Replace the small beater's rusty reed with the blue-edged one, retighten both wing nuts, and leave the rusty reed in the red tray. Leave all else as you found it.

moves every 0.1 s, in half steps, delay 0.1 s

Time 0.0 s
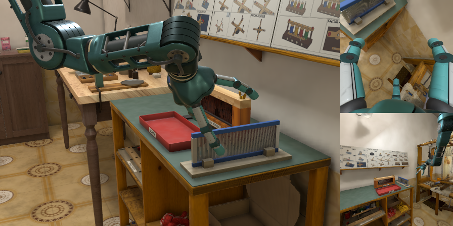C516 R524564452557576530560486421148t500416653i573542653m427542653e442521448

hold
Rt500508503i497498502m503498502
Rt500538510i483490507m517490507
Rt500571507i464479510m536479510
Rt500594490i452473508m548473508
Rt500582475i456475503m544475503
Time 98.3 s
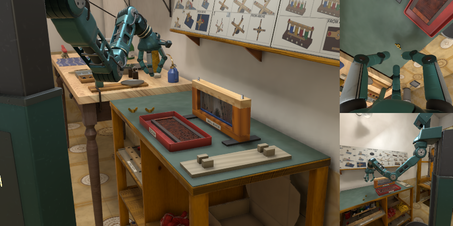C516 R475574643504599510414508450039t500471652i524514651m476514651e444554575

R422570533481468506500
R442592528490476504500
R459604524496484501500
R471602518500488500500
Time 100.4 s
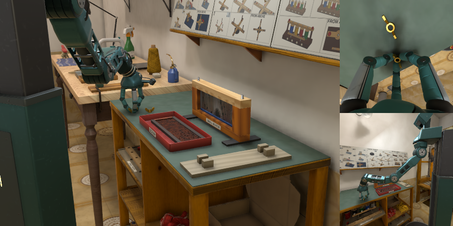C516 R458614652500600500429500429014t500486653i514508653m486508653e437557574

Rt500506497i494496496m508495496
Rt500508495i489494493m512493493
Rt500508495i488493493m512493493
Rt500507496
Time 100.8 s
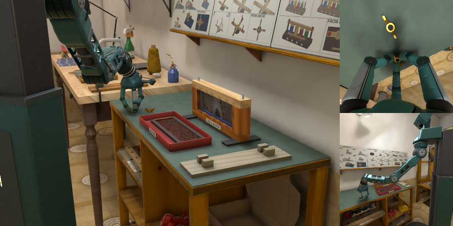C516 R458614652500600500429500430012t500488652i514508652m487507653e437557574

Rt500507497
hold
Rm511494494
R500498500
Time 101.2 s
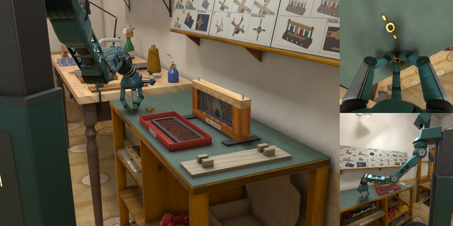C516 R458614652500600500429500430011t500488652i514508652m487507652e437557574

R501484499
R501466499
R506446495500502500500
R513432488500504500500
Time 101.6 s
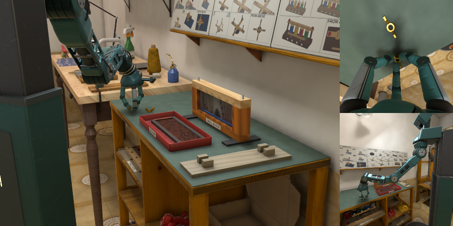C516 R458609651500600500429500430011t500488652i514508652m487507652e437558574

R522416480500506500500
R530406473501508499500
R548414464504510496500t500506497i488494494m512495494
R569432456510514493500i488494494m512495494
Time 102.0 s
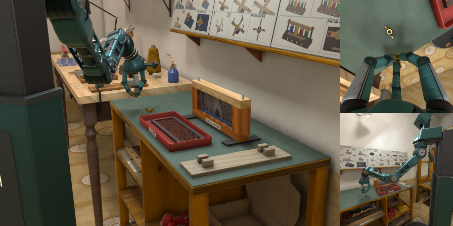C516 R464591647501600502425502433011t500488652i514508652m487507652e440558573

R584456450515516492500i488494494m512495494
R594474446517516489500i488494494m512495494
R597484444516516488500i488494494m512495494
R596484445516516488500i488494494m512495494
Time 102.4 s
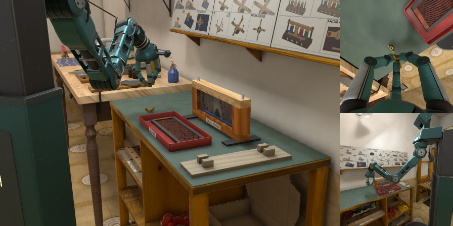C516 R482582636508599513419514443011t500488652i514508652m487507652e447564564

R595484443516516488500i488494494m512495494
R593486439516516491500i488494494m512495494
R591486436513516494500i488494494m512495494
R587484432509516495500i488494494m512495494
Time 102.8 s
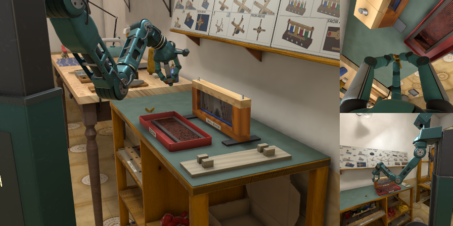C516 R505578622518595524414527458011t500488652i514508652m487507652e453568555

R583484427506516497500i488494494m512495494
R580486424503516500500i487494494m512496494
R576484420498518504500i487494494m512496494
R572484416494518505500i487494494m513496494
